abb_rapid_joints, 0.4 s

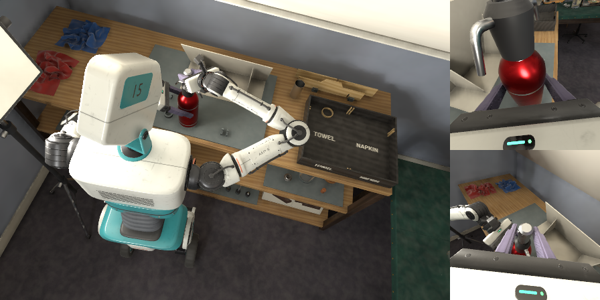R joints 108 57 -82 129 82 -59 -140, 470 -77 334, 59 52 -62, 66 -75 0, 43. L joints 42 22 -47 106 67 -62 160, 468 -86 126, 19 -80 -56, -97 -23 0, 93. Torso joints 360. Base. Camera -316 -244 1271, 46 -3 -89, 14 -98 10
T_ROB_R: MoveAbsJ [108.3,56.6,-81.7,129.0,82.0,-59.1,-139.9], vmax, fine, tool0;
T_ROB_R: g_MoveTo 43.2;
T_ROB_L: MoveAbsJ [42.1,22.4,-47.5,106.2,67.3,-62.2,160.1], vmax, fine, tool0;
T_ROB_L: g_MoveTo 93.1;
Set_torso [359.6];
Set_base [0.0,0.0,0.0];

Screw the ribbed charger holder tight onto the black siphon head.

T_ROB_R: MoveAbsJ [113.2,47.7,-82.7,117.9,94.5,-71.1,-145.8], vmax, fine, tool0;
T_ROB_L: MoveAbsJ [42.1,22.4,-47.5,106.1,67.3,-62.3,160.0], vmax, fine, tool0;
T_ROB_L: g_MoveTo 83.2;
